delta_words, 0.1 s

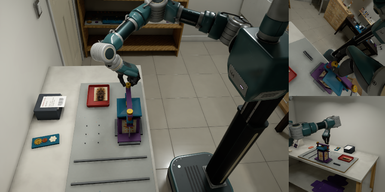R -31 664 727, -1 100 0, 93 0 38, 18, tips 16 29 124, 24 62 125, 6 63 125, -10 43 56, -22 41 51. Base. Camera 916, 4 71 70, 100 -6 0

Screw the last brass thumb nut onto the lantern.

R right 0 tipaway 0 close 15t500512497i499495498m500494497r500500500l501499501 B500500500
